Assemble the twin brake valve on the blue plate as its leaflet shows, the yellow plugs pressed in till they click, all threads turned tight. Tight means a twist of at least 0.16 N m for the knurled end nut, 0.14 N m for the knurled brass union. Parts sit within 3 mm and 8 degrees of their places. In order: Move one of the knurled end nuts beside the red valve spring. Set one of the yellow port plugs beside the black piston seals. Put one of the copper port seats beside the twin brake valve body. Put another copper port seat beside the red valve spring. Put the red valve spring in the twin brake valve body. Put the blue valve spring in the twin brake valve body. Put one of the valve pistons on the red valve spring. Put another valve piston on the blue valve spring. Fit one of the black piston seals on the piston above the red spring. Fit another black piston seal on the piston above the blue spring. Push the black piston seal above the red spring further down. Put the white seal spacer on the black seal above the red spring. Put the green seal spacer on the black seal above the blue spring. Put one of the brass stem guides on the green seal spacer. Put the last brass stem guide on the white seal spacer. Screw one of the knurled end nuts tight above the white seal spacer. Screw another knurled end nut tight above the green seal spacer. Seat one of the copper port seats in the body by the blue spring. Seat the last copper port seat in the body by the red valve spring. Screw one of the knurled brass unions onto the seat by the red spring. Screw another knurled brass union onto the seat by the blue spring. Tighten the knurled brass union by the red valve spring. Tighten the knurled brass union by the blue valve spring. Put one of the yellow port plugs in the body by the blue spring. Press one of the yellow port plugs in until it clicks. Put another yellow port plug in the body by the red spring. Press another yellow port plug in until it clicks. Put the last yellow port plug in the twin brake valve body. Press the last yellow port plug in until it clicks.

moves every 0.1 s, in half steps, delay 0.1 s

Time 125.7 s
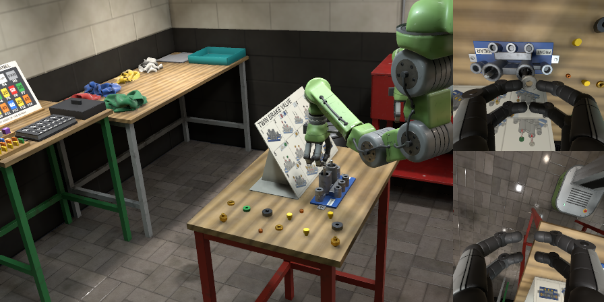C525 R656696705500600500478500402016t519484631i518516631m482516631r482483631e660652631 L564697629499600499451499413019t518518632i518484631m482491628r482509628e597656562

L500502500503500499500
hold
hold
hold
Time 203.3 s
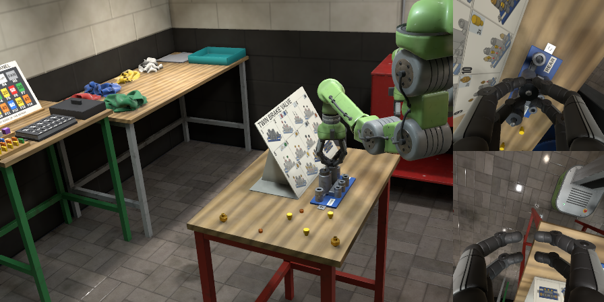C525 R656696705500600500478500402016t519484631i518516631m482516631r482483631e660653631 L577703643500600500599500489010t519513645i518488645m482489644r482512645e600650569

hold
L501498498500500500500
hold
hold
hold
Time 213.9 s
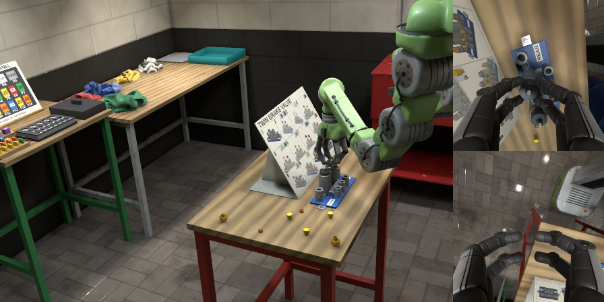C525 R656696705500600500478500402016t519484631i518516631m482516631r482483631e660653631 L577703643500600500569500427016t518517647i518484647m482484647r482516647e599666573

L501498498500592500500t500489495i500517492m500517492r500483492
L501498498500612500500t500494497i500510496m500510496r500489496
L501496498500616500500t500493497i500511496m500511496r500488496
L501496496500616500500t500492497i500512495m500512495r500487495
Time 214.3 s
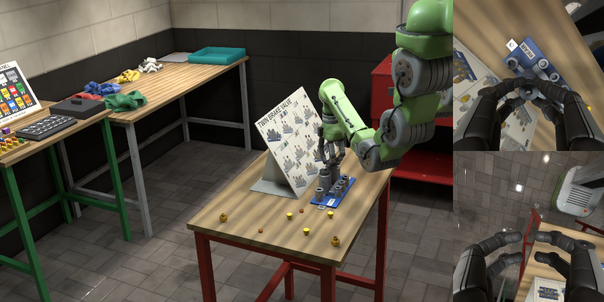C525 R656696706500600500478500402016t519484631i518516631m482516631r482483631e660653631 L577703643500600500520500402010t518513645i518488645m482488645r482513645e599666573

L501498496500614500500t500491496i500515493m500515493r500484493
L501498498502614501500r500485493
L501496498502616501500
L501496496500616500500m500514494
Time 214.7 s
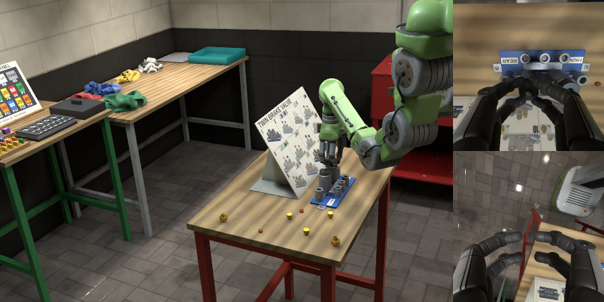C525 R656696706500600500478500402016t519484631i518516631m482516631r482483631e660653631 L577703643500600500439500421009t519513645i518488645m482488645r482512645e599664572

L501496498500616500500
L501496498500614500500
L501496498502614501500
L501496498502616501500
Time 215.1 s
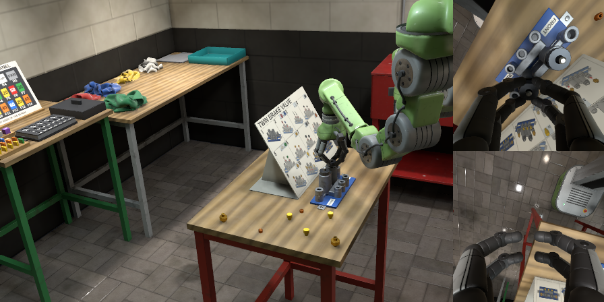C525 R656696705500600500478500402016t519484631i518516631m482516631r482483631e660653631 L577703643501600500400501494009t519512645i518488645m482489645r482512645e599662572

L499496497501616503500
L501496498499616502500
L501496498500616500500
L501496498500614500500
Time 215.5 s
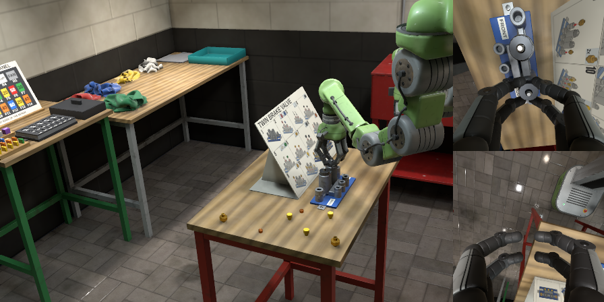C525 R656696705500600500478500402016t519484631i518516631m482516631r482483631e660653631 L578703643500600500430500572009t519512645i518488645m482488645r482512645e600660571

L501496498502614501500
L501496498502616501500
L501496498500616500500
L501496498500614500500
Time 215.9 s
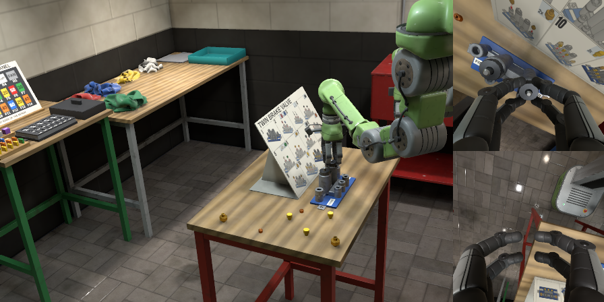C525 R656696705500600500478500402016t519484631i518516631m482516631r482483631e660653631 L577703642500600500509500600009t519512645i518488645m482488645r482512645e600657570

L501498498502614501500
L501496498502616501500
L501496498500616500500
L501498498500616500500
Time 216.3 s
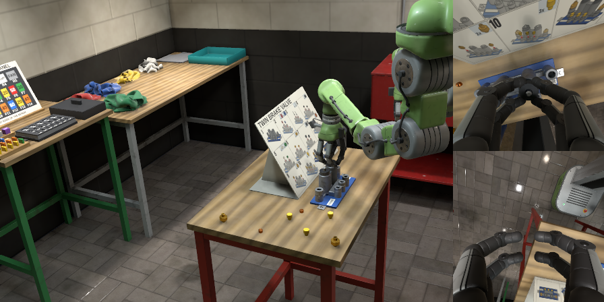C525 R656696705500600500478500402016t519484631i518516631m482516631r482483631e660653631 L577703642500600500581500559009t519512645i518488645m482488645r482512645e600654570

L501496498500608500500
L501496498500566500500
L501496498502524501500
hold
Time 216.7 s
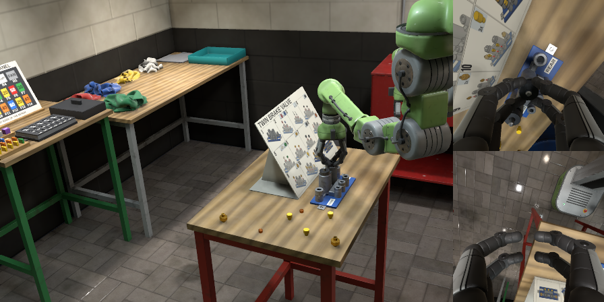C525 R656696705500600500478500402016t519484631i518516631m482516631r482483631e660653631 L577703643500600500600500492008t519512645i518488645m482488645r482512645e600651570

L501496498500500500500
hold
Lt499496498i500509496m500509496r500490496
Lt499497499i500507497m500507497r500493497
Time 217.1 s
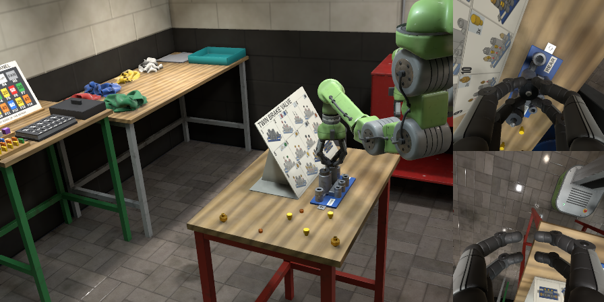C525 R656696705500600500478500402016t519484631i518516631m482516631r482483631e660653631 L577703643500600500599500490009t519513645i518488645m482488645r482513645e600651569

L503496499500498500500t500499499i500502499m500502499r500497499
L503496499500494500500t500499500i500499500m500499500r500499500
L501498498502492501500t500501500i500499500r500501500
L501498498502486501500t500501500i500499500m500499500r500501500
L501496498500450500500t500502500i500498500m500499500r500502500
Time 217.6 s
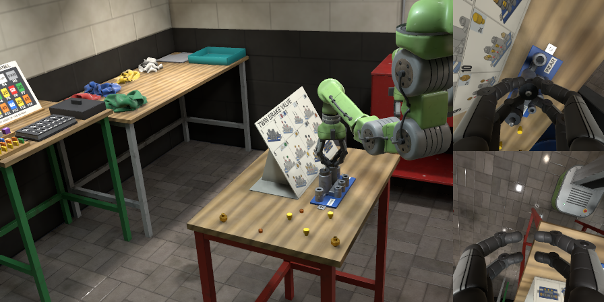C525 R656696705500600500478500402016t519484631i518516631m482516631r482483631e660653631 L577703643500600500600500493012t519514645i518486645m482486646r482514646e600651569

L501496498500408500500t500502500i500497500m500498500r500503500
L501496496500388500500
L501498496501384498500m500499499r500502499
L501500496501384498500t500500499m500500499
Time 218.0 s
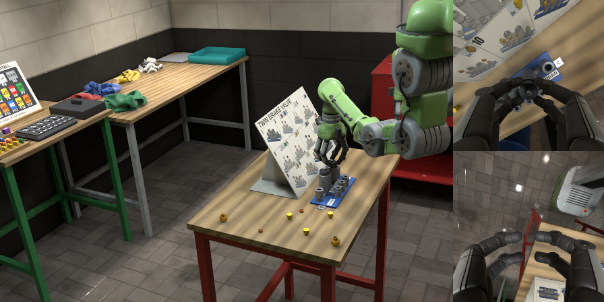C525 R656696705500600500478500402016t519484631i518516631m482516631r482483631e660653631 L577702643500600500588500548017t519517645i518484645m482483646r482517646e600653570

L499500496500386500500r500500499
L501500498500386500500r500500501
L501498498500384500500t500501501i500499500m500498501r500501501
L501498498500384500500
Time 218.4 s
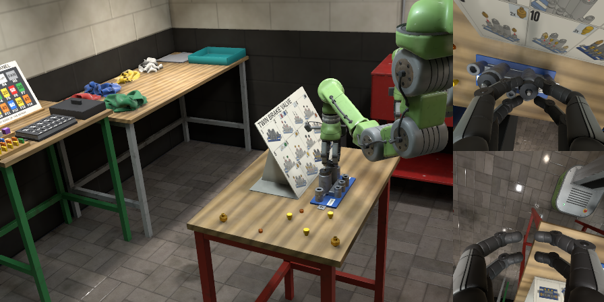C525 R656696705500600500478500402016t519484631i518516631m482516631r482483631e660653631 L577703643500600501521499598018t519516644i518483645m482483645r482518645e600656570

L501498496500386500500
L501498496500386500500t500502500i500498500m500499500r500501500
L501500498500384500500t500502501i500498501m500498501r500502501
L501500498500384500500i500498501
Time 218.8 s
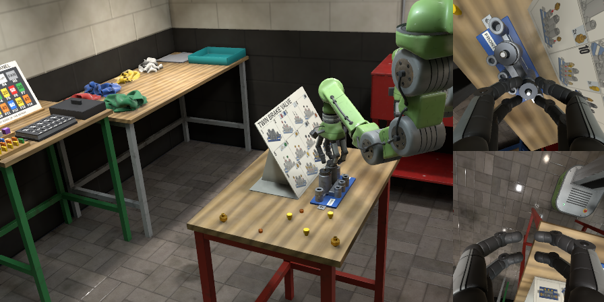C525 R656696705500600500478500402016t519484631i518516631m482516631r482483631e660653631 L577702642500600500440499580020t519518646i518482646m482482646r482519646e600659571

L501498496501386498500t499501501
L501498498501386498500t499501500m500499500
L501500498498384499500
L501498498500384500500
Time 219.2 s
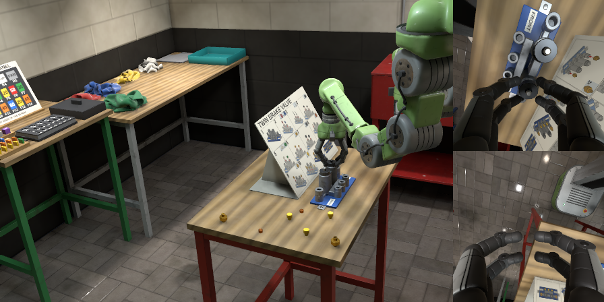C525 R656696705500600500478500402016t519484631i518516631m482516631r482483631e660653631 L577703643500600501400500507024t518520647i518480646m482480647r482520647e600662571

L501498496500386500500
L501498496500386500500
L499500497500384500500
L501498498501384498500
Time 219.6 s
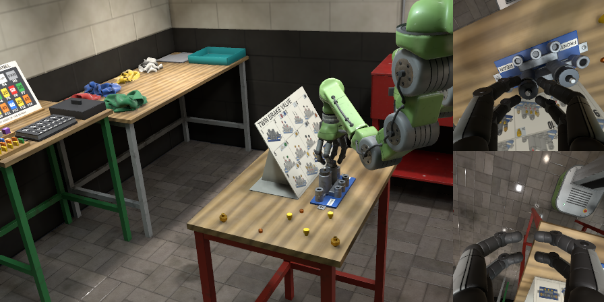C525 R656696705500600500478500402016t519484631i518516631m482516631r482483631e660653631 L577703642500600500430500429025t518520646i518480646m482479647r482520647e599664572

L501498498500384500500
L501500496500386500500
L501498496500386500500t500498500i500502500m500503500r500497500
L501498498500386500500t500496500i500505500m500506500r500494500
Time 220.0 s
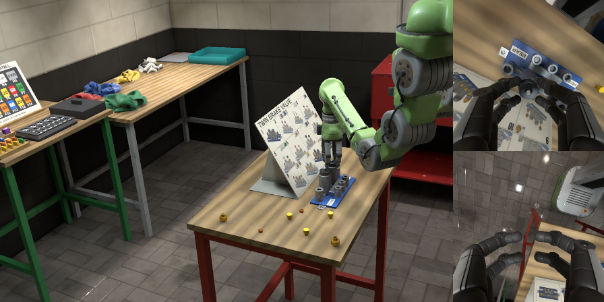C525 R656696705500600500478500402016t519484631i518516631m482516631r482483631e660653631 L577703643500600500508500400025t518520646i518480646m482479647r482520647e599665573

L501498498500392500500t500496500
L501498498502436501500t500496500i500505500m500505500r500496500
Lt500499500i500502499m500503499r500497499
L501498496500500500500t500492497i500511496m500512495r500488495
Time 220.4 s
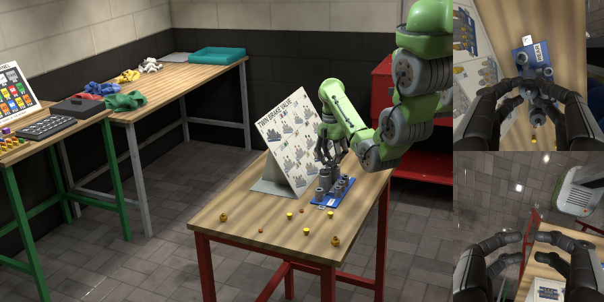C525 R656696705500600500478500402016t519484631i518516631m482516631r482483631e660653631 L577703643500600500571500429016t518516646i518485647m482485647r482515647e599666573

Lt500486494i500519491m500521490r500479490
L501498498500502500500t500484492i500523488m500523488r500476487
Lt500489495i500518492m500516492r500483492
L501496498502508501500m500515493
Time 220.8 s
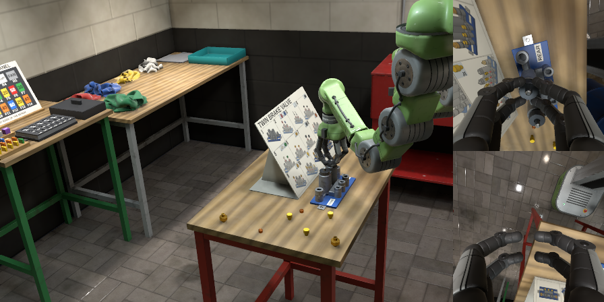C525 R656696706500600500478500402016t519484631i518516631m482516631r482483631e660653631 L577703643500600500571500429009t519513645i518488645m482489645r482511645e599666573

L501496498502548501500t499491496i500516493
L501496498500592500500
L501496498500612500500t499490495i500518491m500516492r500482491
L501496498500616500500t499488495i500521490m500519491r500479490
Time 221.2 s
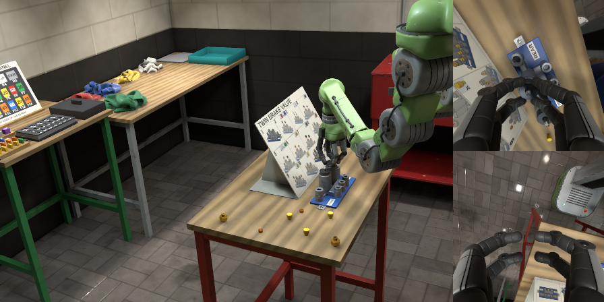C525 R656696705500600500478500402016t519484631i518516631m482516631r482483631e660653631 L577703643500600500542500409010t519513645i518488645m482489645r482511645e599666573

L501496496500616500500t499485493i500523488m500521489r500476488
L501496496500616500500i500525487m500523488r500475486
L501496496500616500500r500475487
L501496496502616501500
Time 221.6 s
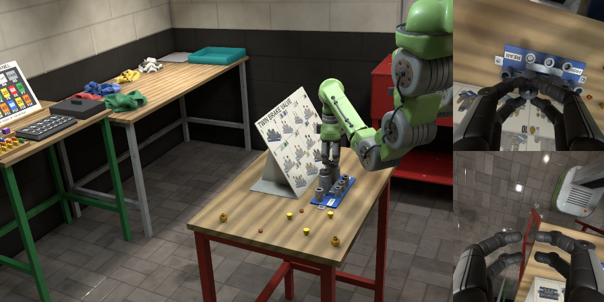C525 R656696706500600500478500402016t519484631i518516631m482516631r482483631e660653631 L577703643500600500459500409009t519512645i518488645m482489645r482511645e599665573

L501496496502616501500
L501496496500616500500
L501496496499616502500
L499496496499614502500
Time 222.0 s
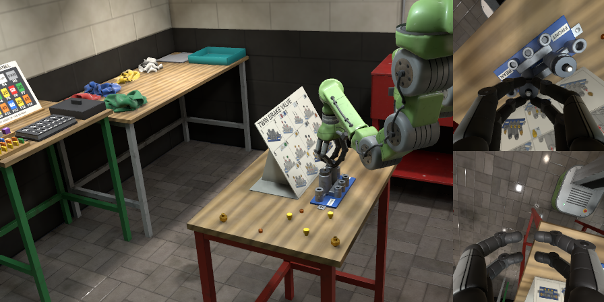C525 R656696706500600500478500402016t519484631i518516631m482516631r482483631e660653631 L577703643500600500404501472008t519512645i518488645m482489645r482511645e599663572

L499496496500614500500
L499496496500616500500
L499496497502616501500
L499496497502614501500
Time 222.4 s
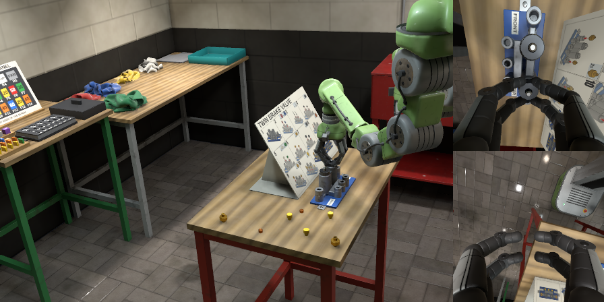C525 R656696706500600500478500402016t519484631i518516631m482516631r482483631e660653631 L578703643500600500416500554008t519512645i518488645m482489645r482511645e600660571

L499496497500602500500
L499496497499588502500
L499496497502582501500
L499496497502580501500
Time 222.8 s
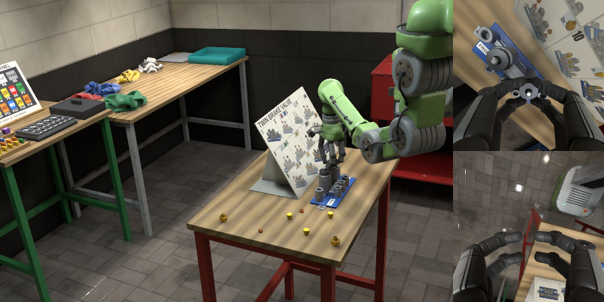C525 R656696705500600500478500402016t519484631i518516631m482516631r482483631e660653631 L578703643500600500476500597008t519512645i518488645m482489645r482511645e600658571

L499496497502580501500
L499496497500580500500
L499496497500580500500
L498496499502582501500
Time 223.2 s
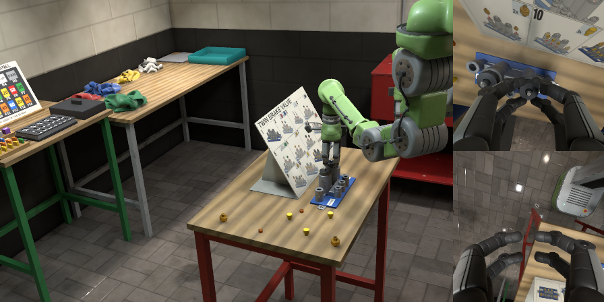C525 R656696705500600500478500402016t519484631i518516631m482516631r482483631e660653631 L578703642501600500535500594008t519512645i518488645m482490645r482511645e600656570

L500496500502582501500i500524488r500477487
L499496502502578501500t498488494i500523489m500518490r500478489
L501500498500500500500t497490495i500522490m500514492r500481490
hold
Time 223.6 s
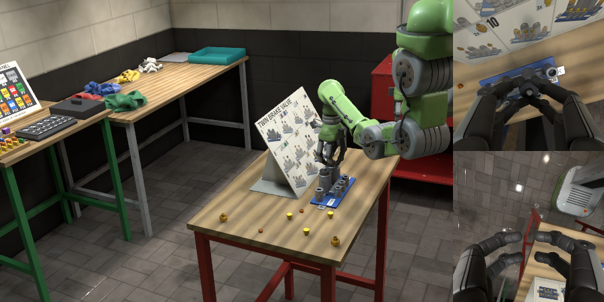C525 R656696705500600500478500402016t519484631i518516631m482516631r482483631e660653631 L578703642501600500581500559007t522509644i518487645m482497643r482507644e600654570

Li500521490r500485492
Lr500485492
hold
Lt496491495i500520490m500511493r500486492
L500498500500504500500t496493497i500517492m500508495r500489494
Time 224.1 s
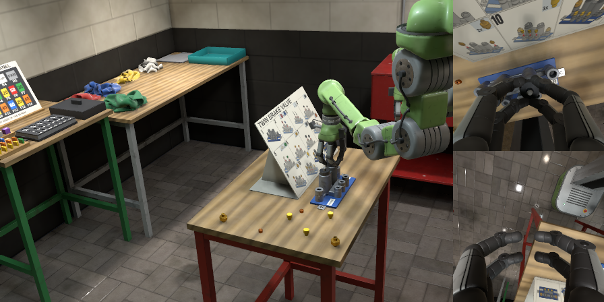C525 R656696705500600500478500402016t519484631i518516631m482516631r482483631e660653631 L578704642501600500572500569007t522510644i518487645m482497643r482506644e600654570

L502498501502514501500t496495497i500515493m500506496r500491495
L502498501502520501500t496495498i500514494m500505497r500491496
L500498500502522501500
L500498500500524500500t496493497i500517493m500507496r500489495
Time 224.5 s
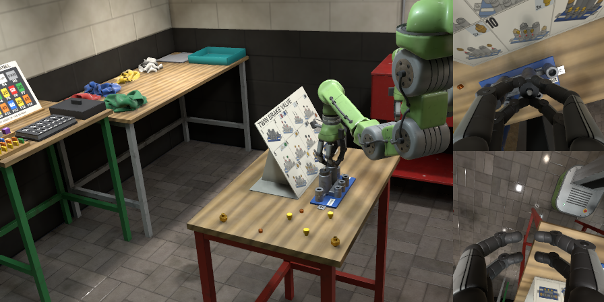C525 R656696705500600500478500402016t519484631i518516631m482516631r482483631e660653631 L578704642500600500578500562009t522511644i518486645m482496643r482506644e600654569

L500498500500524500500
L500498500500518500500t496495497i500517493r500489494
L501498498500494500500t496497498i500516493m500504497r500490495
hold
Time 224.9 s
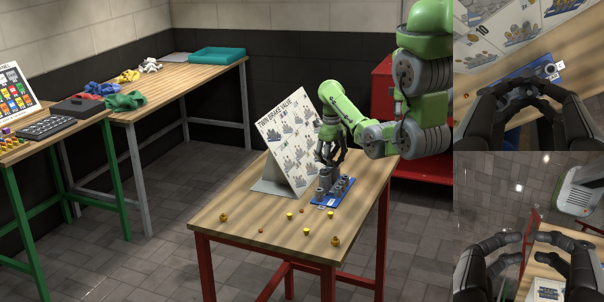C525 R656696705500600500478500402016t519484631i518516631m482516631r482483631e660653631 L578704642500600500587500550007t522509644i518486645m482498642r482508644e600654569

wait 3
Lt497496498i500515494m500503498r500491496
L501498498500502500500t497500500i500508497m500496501r500498499
Lt497508501i500498500m500486503r500508501
Lt497512502i500492501m500480504r500514502
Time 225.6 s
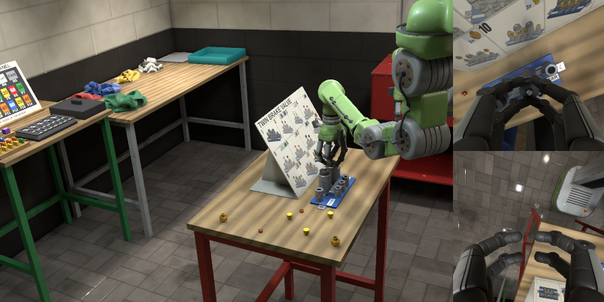C525 R656696705500600500478500402016t519484631i518516631m482516631r482483631e660653631 L578704642500600500584500555009t522510644i518485645m482497642r482509644e600654569

Lt497512502i500492501m500480504r500514502
Lt498508502m500486503r500512502
Lt499502501m500495501r500504501
L501500496i500499500m500500501
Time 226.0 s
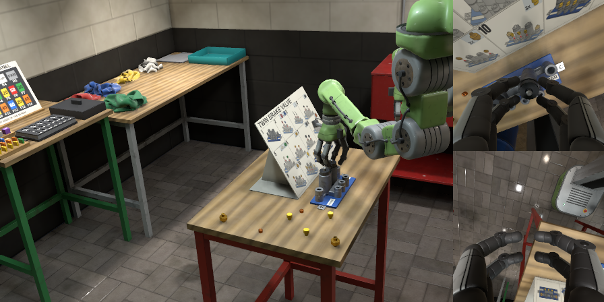C525 R656696706500600500478500402016t519484631i518516631m482516631r482483631e660653631 L577703642500600500584500554030t519524647i518478646m482476647r482523646e600654569

Lm500502500r500499500
L502500494t500499500i500501500r500499500
hold
hold
hold
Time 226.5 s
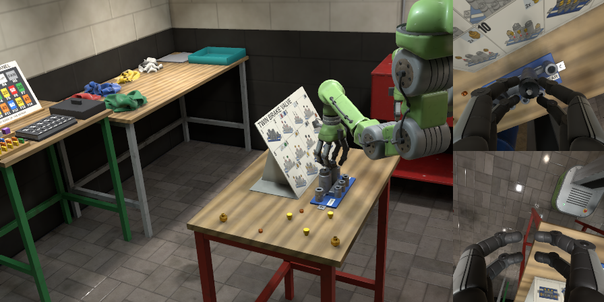C525 R656696705500600500478500402016t519484631i518516631m482516631r482483631e660653631 L578704642500600500584500554029t519522647i518478646m482477647r482523646e600654569

L501484498
L501468498
L501460498
L501462496
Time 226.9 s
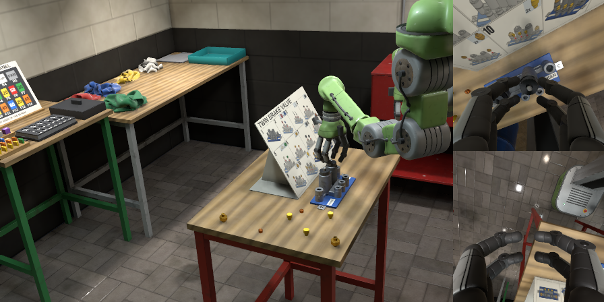C525 R656696705500600500478500402016t519484631i518516631m482516631r482483631e660653631 L578699642500600500584500554029t519522647i518478646m482477647r482522646e600653569

L501470496
L501482498
L501492498
hold
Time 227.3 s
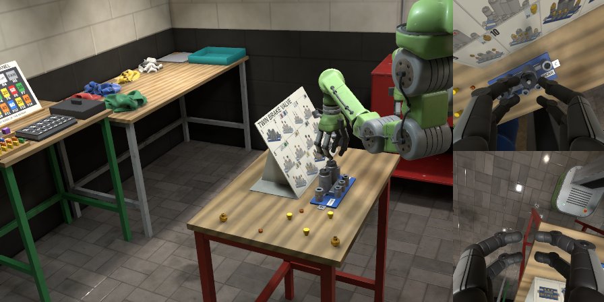C525 R656696705500600500478500402016t519484631i518516631m482516631r482483631e660653631 L578694642500600500584500554028t519522647i518478646m482477647r482522646e600650570

hold
hold
hold
L501496498
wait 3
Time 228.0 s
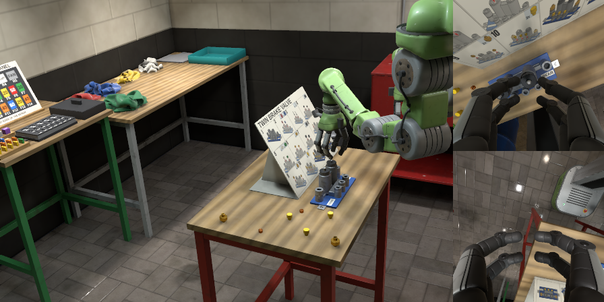C525 R656696705500600500478500402016t519484631i518516631m482516631r482483631e660653631 L578694642500600500584500554028t519522647i518478646m482477647r482522646e600649570

Lt500502501i500497501m500498501r500502501
Lt500515504i500485504m500485503r500515504
Lt500533504i500467504m500467503r500533504
Lt500541500i500456500m500457500r500543500
Lt500534496i500463496m500464496r500536496
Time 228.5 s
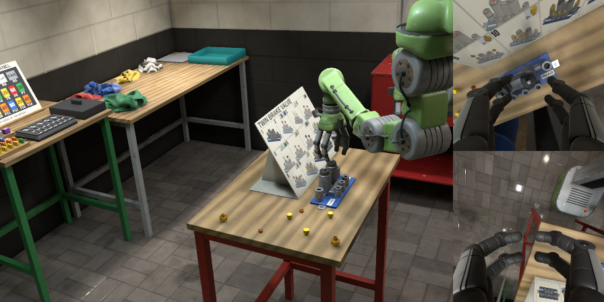C525 R656696705500600500478500402016t519484631i518516631m482516631r482483631e660653631 L578694642500600500584500554076t519547652i518455651m482455651r482545651e600649570

Lt500520495
Li500492497
hold
hold
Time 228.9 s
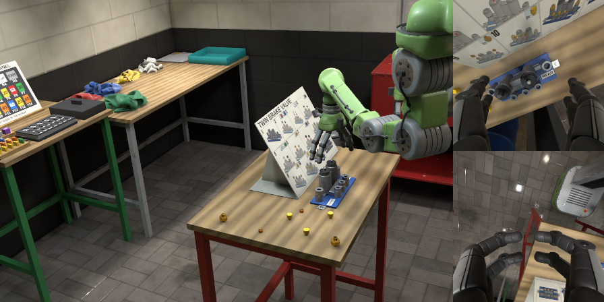C525 R656696705500600500478500402016t519484631i518516631m482516631r482483631e660653631 L578694642500600500584500554126t519574646i518427647m482427647r482573647e600649570

Lm500499500
L498488495500498500500t500489500i500506500m500506500r500495500
L491470488500496500500t500486501i500511500m500512500r500489500
L481464476500494500500t500488500i500512500m500511500r500489500
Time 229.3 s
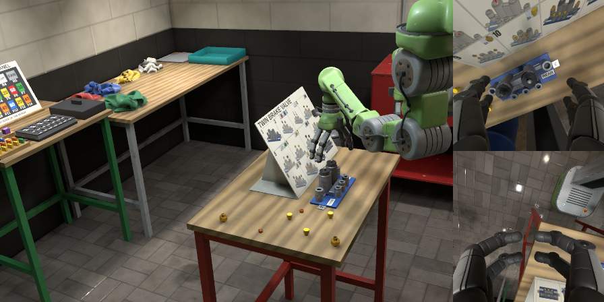C525 R656696705500600500478500402016t519484631i518516631m482516631r482483631e660653631 L577692641500600500584500555121t519568647i518431647m482431647r482570647e600649570

L469476461500490500500t500493500i500511500m500511500r500490500
L460494452500488500500t500495500i500511500m500511500r500490500
L456506450500488500500t500496500i500511500m500511500r500490500
L457512453500488500500t500495500i500511500m500511500r500490500
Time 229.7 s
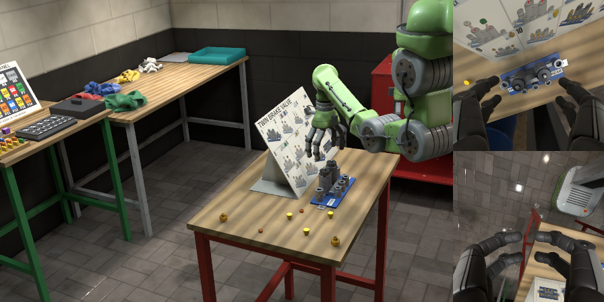C525 R656696705500600500478500402016t519484631i518516631m482516631r482483631e660653631 L570689634500600500579499561096t519557647i518445647m482446647r482556647e598647566

L459514454499488502500t500494499i500511496m500511496r500490499
L459518454499488502500t500492500i500511492m500511492r500490495
L459518454500488500500t500492500i500513486m500512486r500489490
L460516452500488500500t500491497i500512488m500512488r500487485
